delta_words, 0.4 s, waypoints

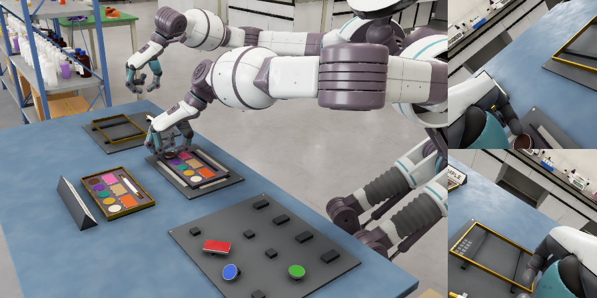R -270 451 1321, -1 100 -1, -88 -2 -48, 4, tips 24 41 133, 27 75 135, 8 54 93. L -154 538 1024, -2 100 -1, 95 2 31, 11, tips 24 -35 133, 26 -78 136, 8 -55 79. Camera 554, 0 45 89, 100 0 0

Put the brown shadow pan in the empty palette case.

R right 0 open 1t500500500i500500500m500501500 L left 1 down 6 close 11t501486494i503513493m500500500
